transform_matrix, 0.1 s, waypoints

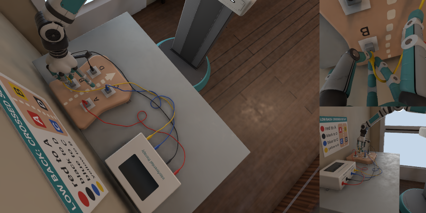R 799 -179 105, 27 5 -96, 94 20 28, 6, tips 0 -17 147, 100 -33 140, 6 6 149, -7 5 148, -96 -31 141. Base. Camera 835 265 804, -29 -10 -95, -64 76 11
matrix: -0.205 0.939 0.275 0.799 0.979 0.198 0.054 -0.179 -0.004 0.280 -0.960 0.105; gripper: 0.006; thumb: 0.000 -0.017 0.147; index: 0.100 -0.033 0.140; middle: 0.006 0.006 0.149; ring: -0.007 0.005 0.148; little: -0.096 -0.031 0.141
base: 0.000 0.000 0.000

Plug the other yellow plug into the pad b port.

matrix: -0.202 0.939 0.278 0.800 0.979 0.198 0.042 -0.179 -0.015 0.281 -0.960 0.102; gripper: 0.000; thumb: 0.000 -0.010 0.144; index: 0.102 -0.033 0.138; middle: 0.000 -0.001 0.145; ring: 0.000 0.000 0.144; little: -0.095 -0.031 0.142
